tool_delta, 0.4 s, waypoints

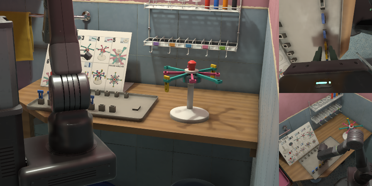R -280 521 1642, 0 100 1, -27 0 -96, 24. Base. Camera 609, 0 31 95, 100 -1 0

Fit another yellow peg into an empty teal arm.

R500500521500500499476 B500500500
